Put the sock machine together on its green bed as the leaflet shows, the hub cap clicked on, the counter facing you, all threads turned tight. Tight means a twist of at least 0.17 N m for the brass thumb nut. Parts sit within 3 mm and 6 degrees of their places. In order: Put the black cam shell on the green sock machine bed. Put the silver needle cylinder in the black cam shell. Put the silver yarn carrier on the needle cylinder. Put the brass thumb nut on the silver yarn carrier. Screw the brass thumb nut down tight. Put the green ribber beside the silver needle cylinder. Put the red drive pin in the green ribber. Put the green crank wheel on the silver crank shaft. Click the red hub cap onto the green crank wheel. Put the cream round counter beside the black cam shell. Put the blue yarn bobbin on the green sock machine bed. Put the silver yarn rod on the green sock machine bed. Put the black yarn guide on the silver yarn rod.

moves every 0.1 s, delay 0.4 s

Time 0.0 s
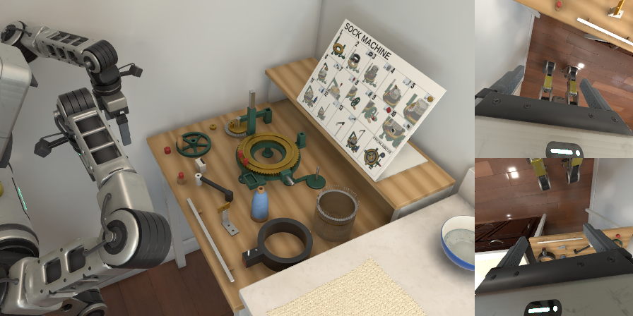C544 R429678414500600500448500585110e463637352 L424688474500600500552500415110e363645511

hold
R504500497501502504500
R512499493503505509500
R521498487505508517500
R528497483507511523500
R533496481509514527500
R535495480509515528500
R537495480509515528500e495533458
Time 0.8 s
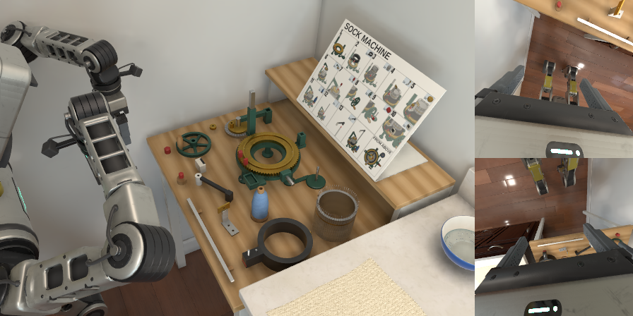C544 R433677412490599504452492588110e465640347 L424688474501600500552500415110e363645511

R537494480509514529500e492528464
R536493481508514528500
R535493482507513526500
R529494485507511521500
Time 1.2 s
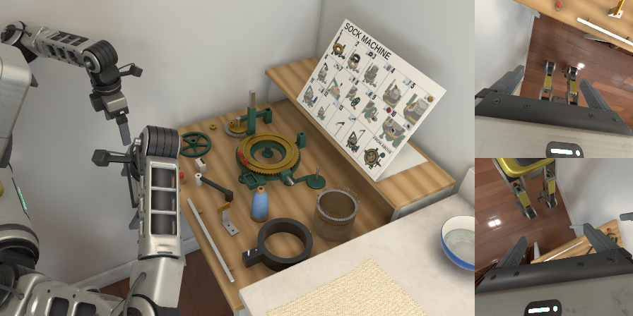C544 R447675403455586523481465592110e468657327 L424688474501600500552500415110e363645511

R521496490505508515500
R512498494502504508500
hold
R500500500500500500500
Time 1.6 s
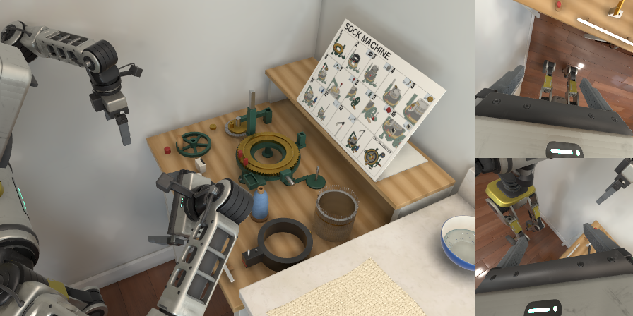C544 R463672394432557546517452586110e464668315 L424688474501600500552500415110e363644511

hold
hold
R500497501 L500498500
R500491501e500490500 L500492500e500492500
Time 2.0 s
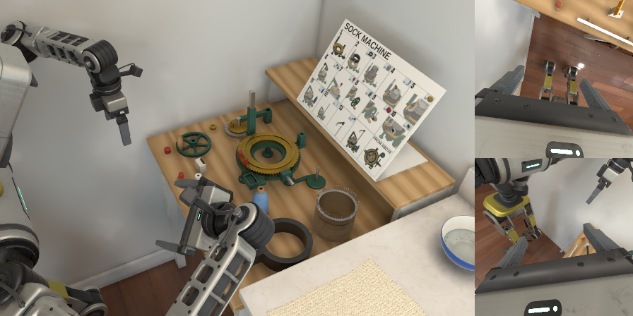C544 R467672392429548551527451583110e463671312 L424688474500600500552500415110e363644511

R500484500e499481499 L500483500e500483500
R500478500e500478500 L500477500e500478500
R500474500e501478501 L500474500e500477499
R500475500e500478501 L500475500e500478499
R500479500e500480500 L500480500e500480500
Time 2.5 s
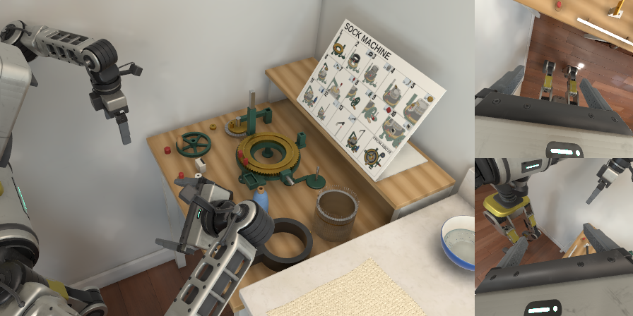C544 R467670392429548551527451583110e463669312 L424686474500600500552500415110e363643511

R500480500e500480500 L500481500e500480500
R500482500e500480499 L500482500e500481500
R500482500e500481499 L500481500e500481500
R500485500e499482499 L500485500e500482501
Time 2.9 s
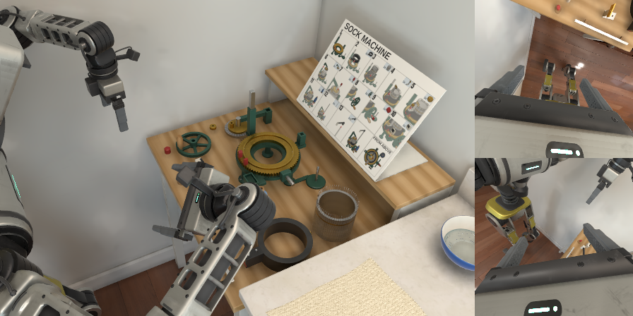C544 R467659392429548551526451583110e463659313 L424675474500600500552500415110e363633511

R500492500e499488498 L500492500e500488501
hold
hold
hold
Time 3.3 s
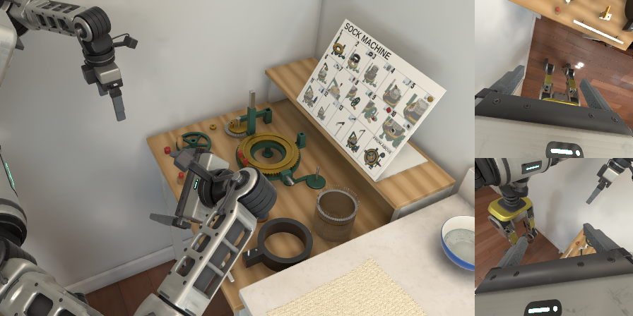C544 R467651392429548551526451583110e463650313 L424667474500600500552500415110e363625511

hold
L507495498
L516491495500500501500
L523487489497502502500
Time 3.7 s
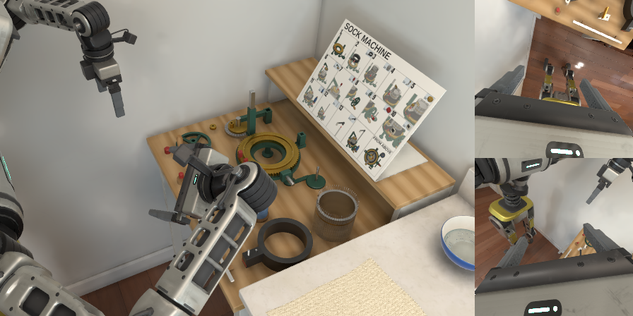C544 R467649392429548551527451583110e463647312 L424665474500600500552500415110e363622511

L526485483494504500460
L517489476491503496460
L505496471490501493460
L496500476495500495460e496497501
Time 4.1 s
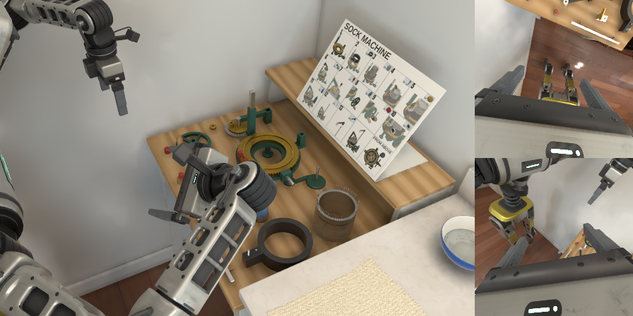C544 R467649392429548551526451583110e463647312 L427663473500600500553500415110e366621509

L492501485501500499464
L495501493
hold
hold
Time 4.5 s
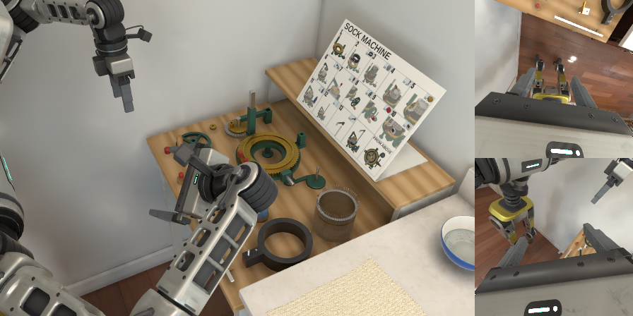C544 R467649392429548551526451583110e463647312 L434659463504599488549488414070e372620507

hold
hold
hold
B500500495
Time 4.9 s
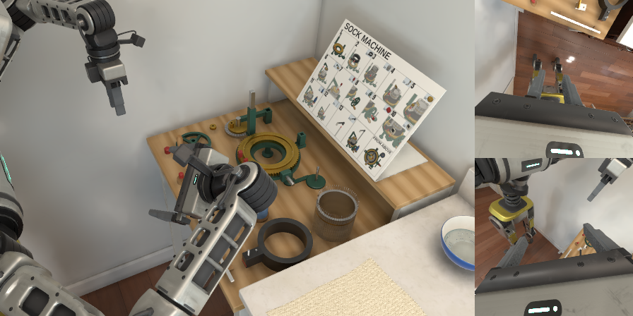C544 R467649392429548551526451583110e463647312 L432659459505599489549488413034e372619506

B500500482
R500500499 L500500499 B500500464
B500500449
R500500498 B500500441
L500500499 B500500441
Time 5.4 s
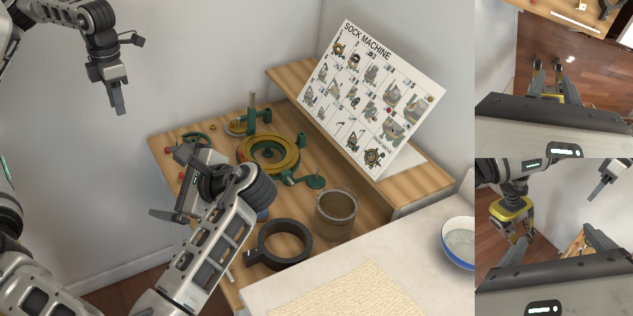C544 R467649392429548551527451583110e462647312 L432659459505599489548488413034e372619506

B500500448
B500500461
B500500479
B504500495
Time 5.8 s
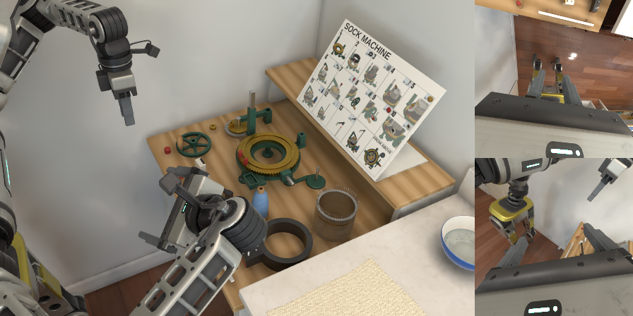C544 R466649377437548561538451578110e450647298 L441659448503599488536488407034e388619504

R500500502 L500500502 B515500502
B529500502
B541500500
B551500500
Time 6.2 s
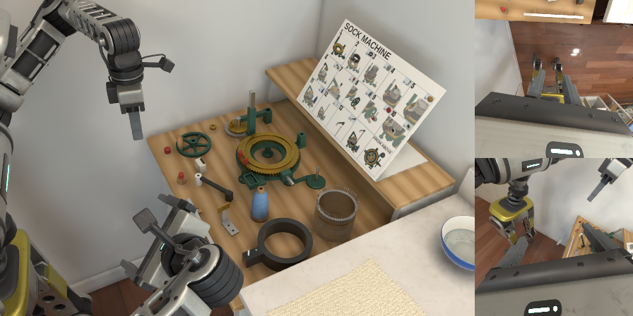C544 R462649364445548568548451573110e437647288 L447659438501599488524488404034e401619499

B557500500
B560500500
B558500500
B552500500
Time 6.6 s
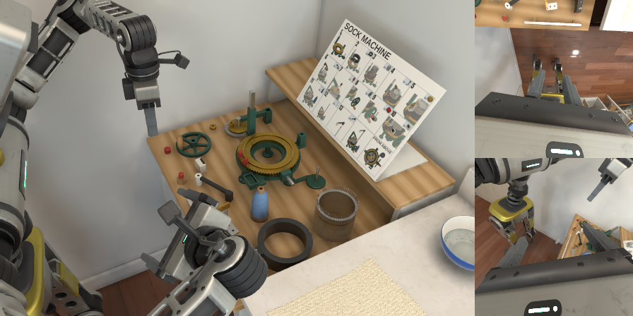C544 R473649368445548568547451573110e448647292 L457659442502599488524488404034e411619503

B543500500
B532500500
B518500500
B506500497
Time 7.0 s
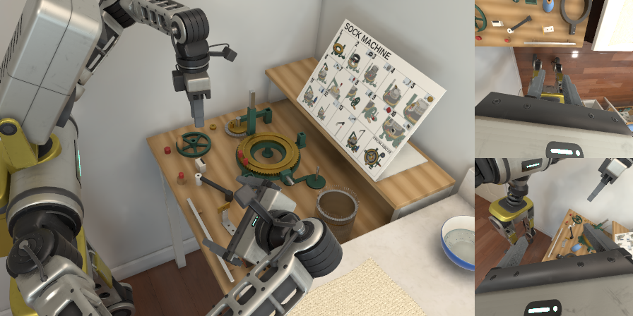C544 R498649376445548568547451573110e473647299 L482659449501599488524488404034e436619510

B499500487
B498500471
R501500499 L500500499 B500500455
B501500443
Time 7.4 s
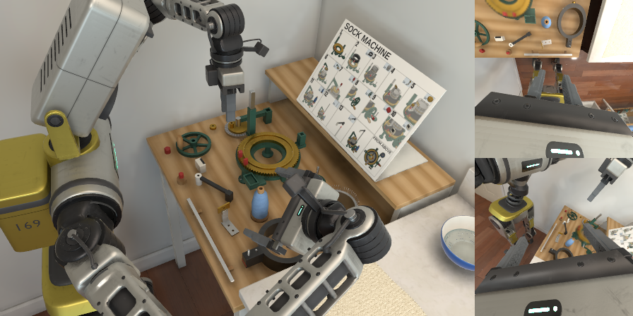C544 R513649380444548568547451573110e487647303 L497660454501599488524488404034e450619515

R500500499 L501500499 B501500436
B501500434
R499500499 B500500437
B500500445
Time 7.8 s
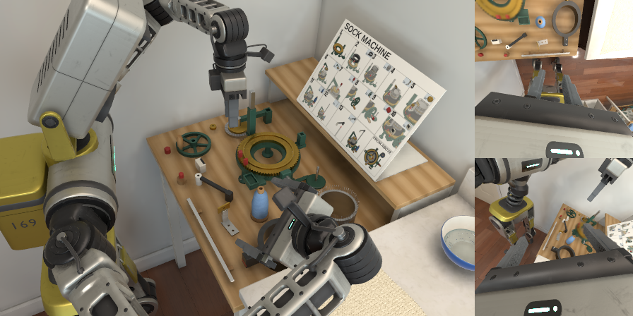C544 R509649372450548572553451569110e478647297 L499659446501599488517488402034e458619511

B500500458
B500500474
R501500502 B500500490
L500500502
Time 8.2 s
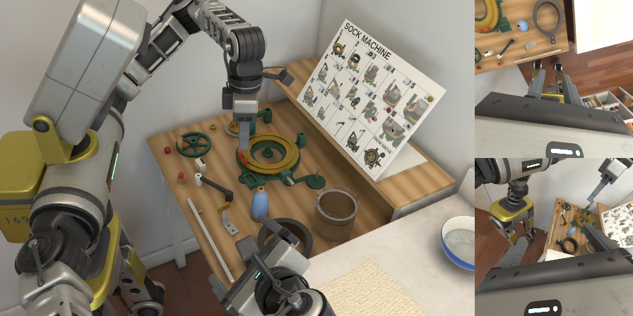C544 R500649353466548581566451557110e455647286 L505659428498599488497488401034e478619500

hold
hold
hold
hold
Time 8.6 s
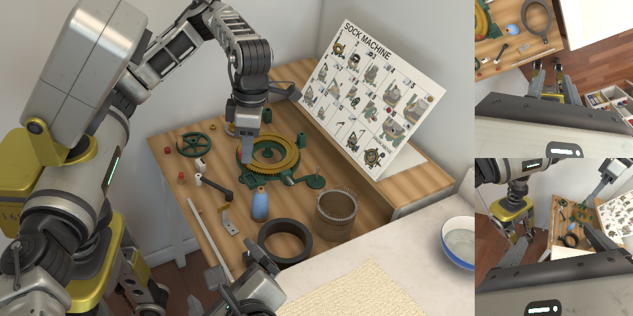C544 R495649345473548583570451551110e444647283 L506659420497599488488488401034e485619493

L500501498499499501500
L500502494496497502500
L500504487493495504500
L500505482490492507500
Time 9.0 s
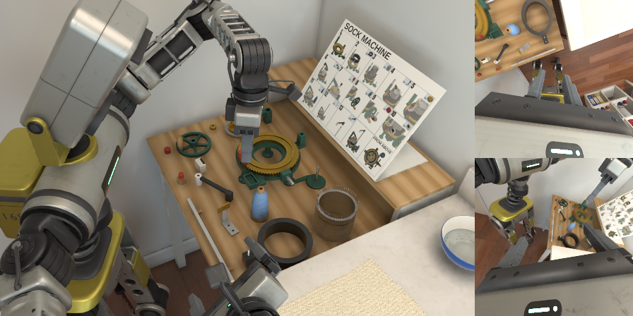C544 R495649345473548583570451552110e444647283 L506659420497599488488488401034e485619494

L501505476487489510500e505509500
L502504471484485512500e505510501
L503503466481482515500e507514501
L506500463479479518500e508518503
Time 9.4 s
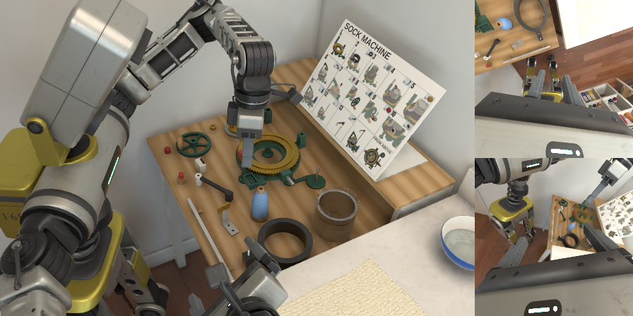C544 R495649346473548583570451552110e444647283 L506660416493598481495480402034e486620494

L512497462478475522500e509520502
L519494463477472525500e509522502
L526492465476469528500e508524503
L535491469476467531500e507526503
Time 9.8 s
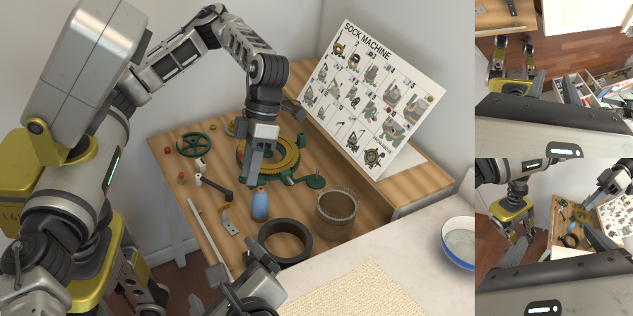C544 R495649345473548583570451552110e444647283 L507662403481587454524459412034e489625494

L545493476476465534500e507527502
L554497484476463537500e506528502
L561503495477463538500
L567512506478462539500
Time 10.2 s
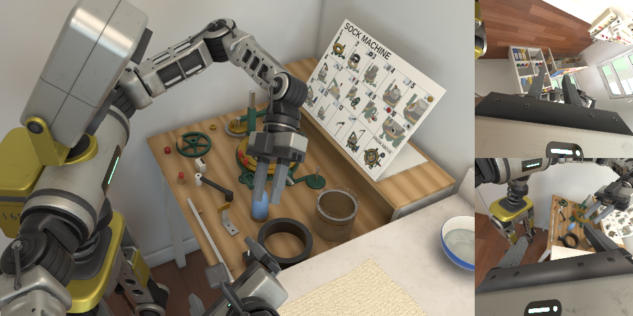C544 R495649345473548583570451552110e444647283 L516659387480557420574455450034e493634494

L569521516478461539500
L568532525479462538500
L564542535480462537500
L556551542482463535500
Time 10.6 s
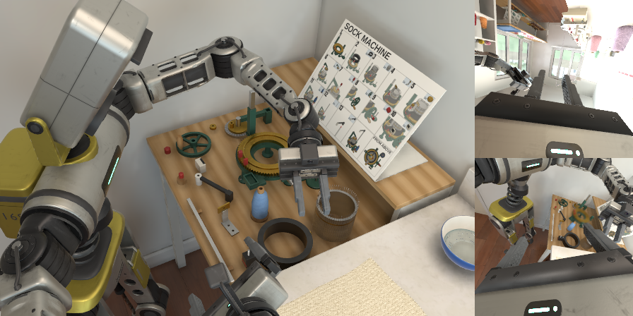C544 R495649345473548583570451552110e444647283 L540659381508522403600500508034e495646494

L547556547484464532500
L537559549485466529500
L527560549487468526500
L518557546490471522500e496518501
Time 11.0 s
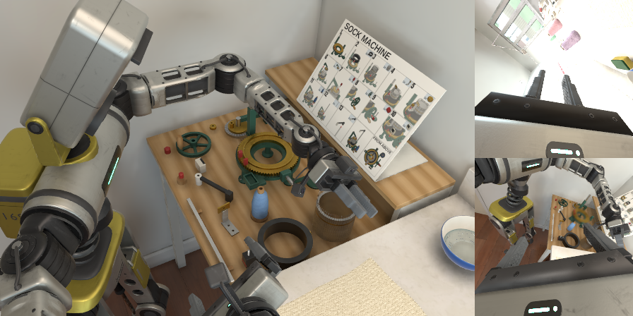C544 R495649345473548583570451552110e444647283 L569674392553512416564560548034e496658495

L510551542492474519500e497514500
L504544536493478515500e497511501
L501535530495482512500
L499526522497487509500
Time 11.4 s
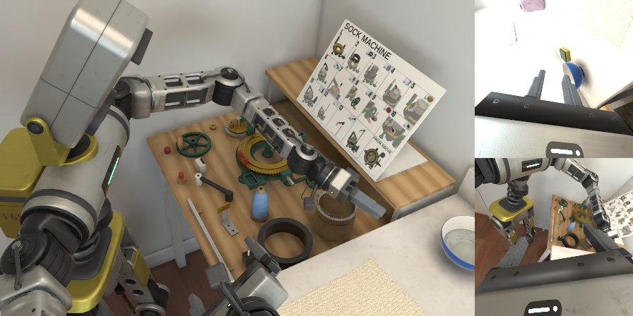C544 R495649346473548583570451552110e444647283 L584700413580526446506586550034e494669496

L499516514498492505500
L499508507500496503500
hold
L500500499500500500500
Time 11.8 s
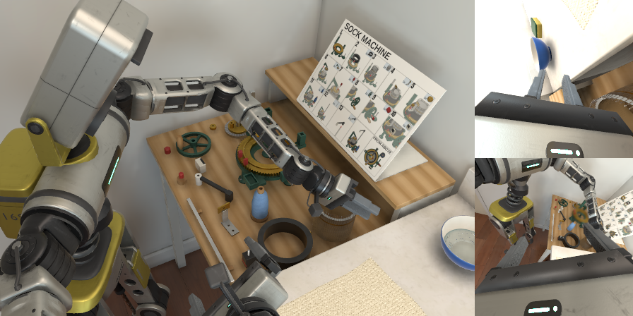C544 R495649345473548583570451552110e444647283 L586718428586541468473588539034e493674497

hold
hold
L491505497500498506500
L480511495500495514500
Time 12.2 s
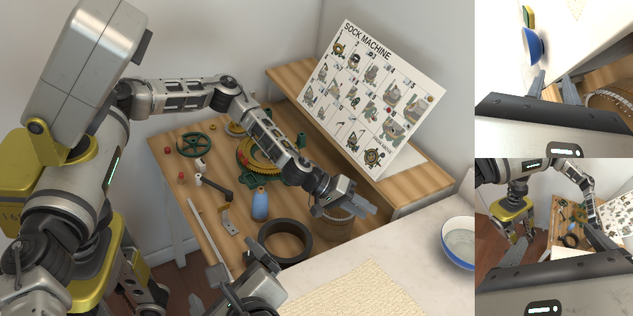C544 R495649345473548583570451552110e444647283 L586721430586544473467587536034e493675497

L472516495500492521500
L468520497500489527500
L467522499501488531500
L468521501502489532500
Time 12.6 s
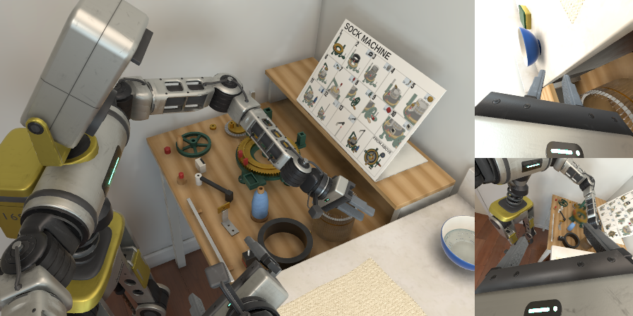C544 R495649346473548583570451552110e444647283 L583723430583549475461585535034e493674497

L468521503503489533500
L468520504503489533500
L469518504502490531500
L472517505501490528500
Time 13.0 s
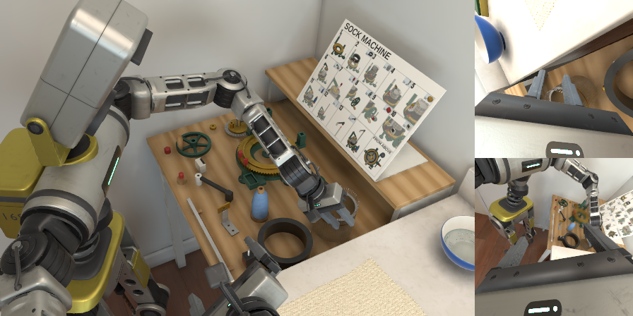C544 R495649345473548583570451552110e444647283 L569731429560579487425561527034e496668493

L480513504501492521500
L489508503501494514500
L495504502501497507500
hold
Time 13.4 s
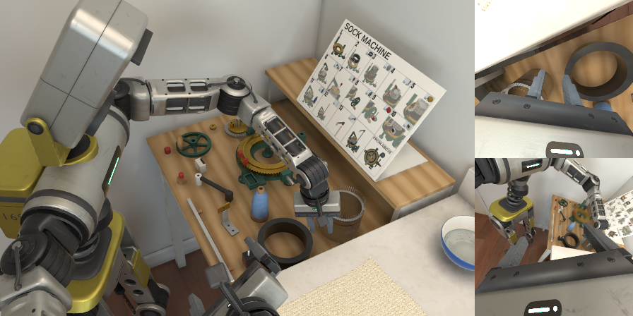C544 R495649345473548583570451552110e444647283 L555740431518598498403518515034e499668486

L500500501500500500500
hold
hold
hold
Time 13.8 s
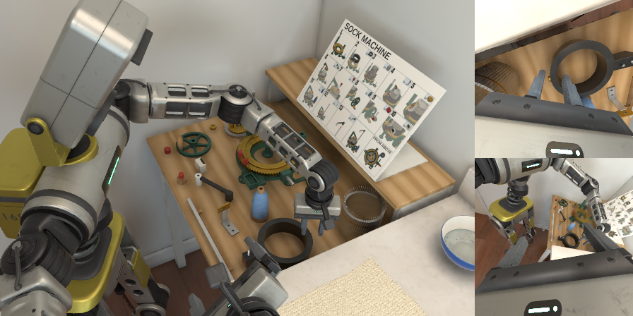C544 R495649345473548583570451552110e444647283 L551743432500600500400500508034e500671480

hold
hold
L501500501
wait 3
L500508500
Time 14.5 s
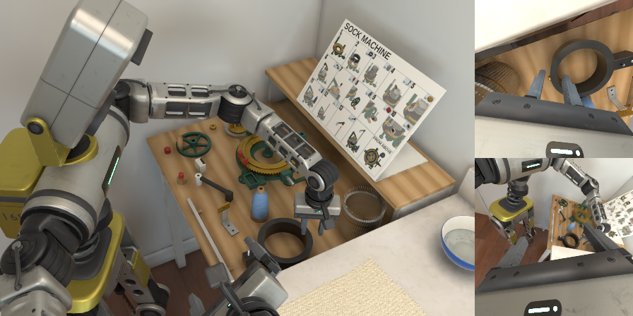C544 R495649345473548583570451552110e444647283 L551743432500600500400500508034e500671480

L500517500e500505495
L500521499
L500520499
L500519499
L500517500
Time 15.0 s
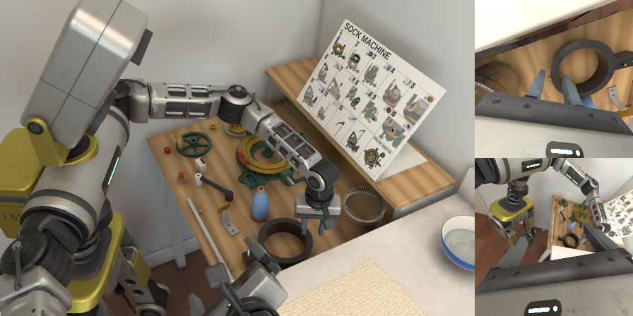C544 R495649345473548583570451552110e444647283 L551744433500600500400500508034e500672480

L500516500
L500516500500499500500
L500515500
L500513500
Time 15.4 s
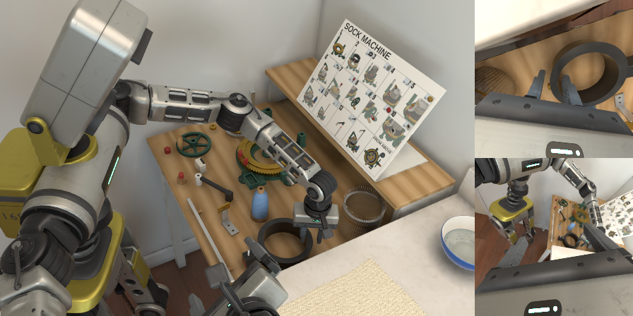C544 R495649345473548583570451552110e444647283 L551753432500600500400500508034e499676477

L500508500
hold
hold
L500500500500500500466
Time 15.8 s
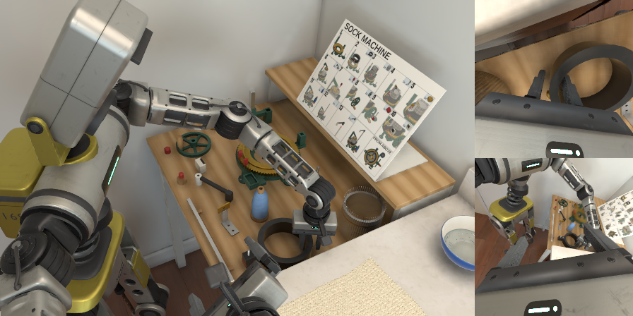C544 R495649345473548583570451552110e444647283 L551760433500600500400500507034e498680474

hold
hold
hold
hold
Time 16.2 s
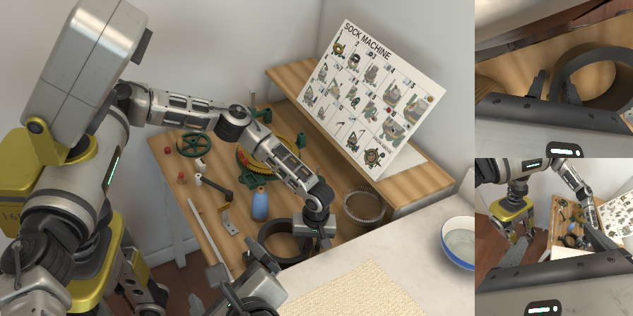C544 R495649345473548583570451552110e444647283 L551762432500600500400500507034e498681474

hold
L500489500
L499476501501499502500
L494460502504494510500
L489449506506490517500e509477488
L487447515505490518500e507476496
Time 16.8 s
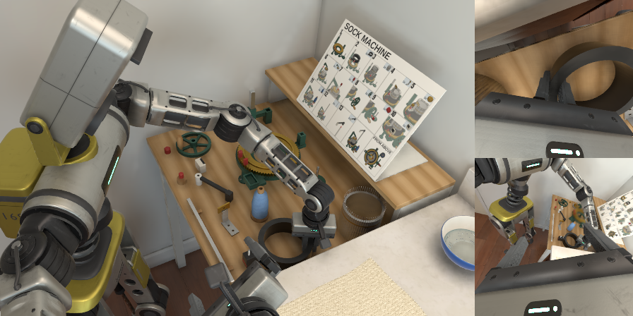C544 R495649345473548583570451552110e444647283 L551762432500600500400500507017e498681474

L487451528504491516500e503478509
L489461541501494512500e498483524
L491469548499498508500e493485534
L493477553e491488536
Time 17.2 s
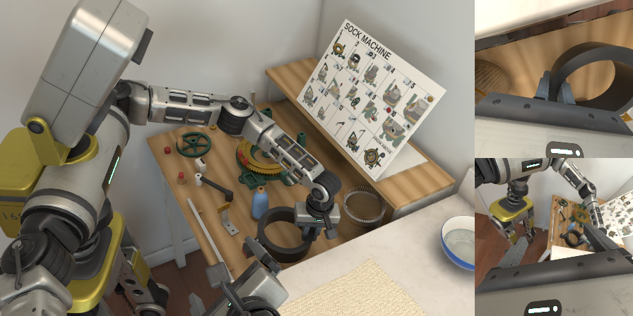C544 R495649346473548583570451552110e444647283 L549748434490599505401490499017e500674474

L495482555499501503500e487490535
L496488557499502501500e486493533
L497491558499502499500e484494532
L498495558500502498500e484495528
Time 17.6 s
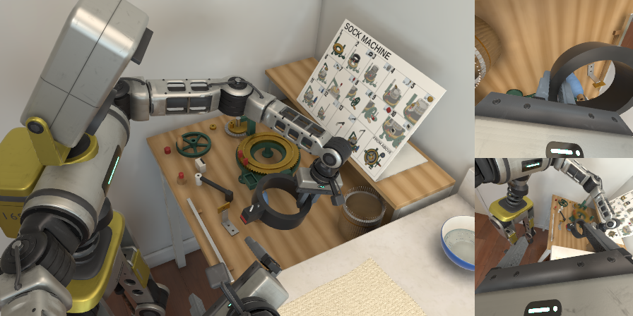C544 R495649346473548583570451552110e444647283 L546732451475597507404476490017e499666485

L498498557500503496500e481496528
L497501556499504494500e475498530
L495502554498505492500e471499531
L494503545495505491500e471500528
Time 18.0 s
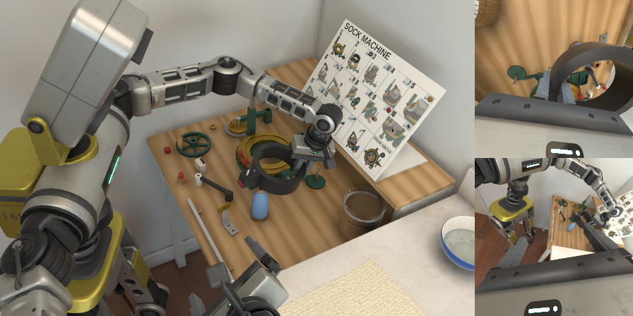C544 R495649346473548583570451552110e444647283 L545727476477597507403478493017e492662502

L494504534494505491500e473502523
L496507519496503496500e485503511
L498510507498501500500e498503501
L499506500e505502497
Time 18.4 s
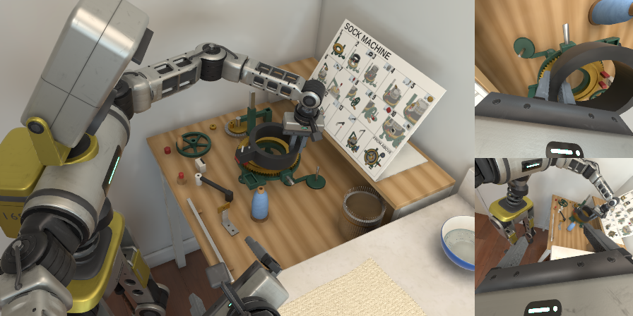C544 R495649346473548583570451552110e444647283 L545729501491599506400491500017e481661516

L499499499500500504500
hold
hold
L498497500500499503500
